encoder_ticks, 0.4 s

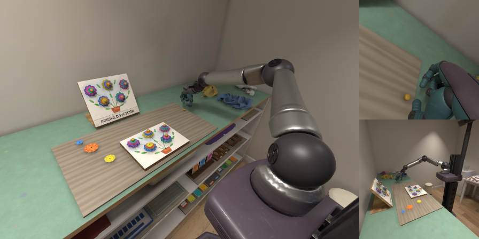R joints 45 75 56 64 -64 31 7, 735 -167 50, 0 0 -100, 100 8 0, 13, tips 18 27 106, 17 67 108, 6 44 74, -10 40 66, -22 40 59. Torso joints 743. Base. Camera -3 366 542, 69 -47 -56, -51 -86 9
2559,2900,2685,2777,1316,2402,2133,13,18,27,106,17,67,108,6,44,74,-10,40,66,-22,40,59,743,0,0,2048

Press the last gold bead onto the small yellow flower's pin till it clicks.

2557,2903,2681,2776,1315,2399,2134,14,18,27,106,17,67,108,6,44,73,-10,40,65,-21,40,59,743,0,0,2048
